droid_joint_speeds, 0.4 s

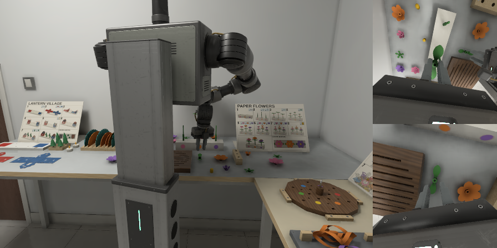R joints 73 11 -119 123 -67 -42 159, 328 -84 68, 16 13 -98, 64 -77 0, 26. L joints 102 -9 -118 82 -61 16 107, 510 -31 220, -1 0 -100, -97 -26 1, 14. Torso joints 854. Base. Camera -741 -369 474, 92 32 -24, 32 -95 -1

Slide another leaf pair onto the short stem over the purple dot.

[-0.15, 0.04, 0.00, -0.21, 0.16, -0.05, -0.30, 0.77, -0.06, 0.01, 0.03, 0.11, -0.01, -0.08, 0.10, 0.92, 0.000, 0.000, 0.000, 0.000]
